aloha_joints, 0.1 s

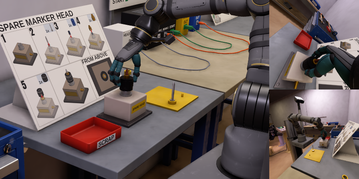R joints -106 -38 -104 99 -1 62 -78, 458 -9 109, 0 -1 -100, 25 97 -1, 46, tips 12 10 104, 20 69 105, 5 69 105. Torso joints 515. Base. Camera -309 904 536, 59 -73 -36, -77 -64 5
[-1.855, -0.668, -1.809, 1.732, -0.026, 1.080, -1.368, 0.57, 0.012, 0.010, 0.104, 0.020, 0.069, 0.105, 0.005, 0.069, 0.105, 0.515, 0.000, 0.000, 0.000]

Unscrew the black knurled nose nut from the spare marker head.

[-1.575, -0.379, -1.670, 1.995, 0.197, 0.705, -1.058, 0.54, 0.012, 0.011, 0.104, 0.020, 0.067, 0.105, 0.006, 0.068, 0.105, 0.516, 0.000, 0.000, 0.000]
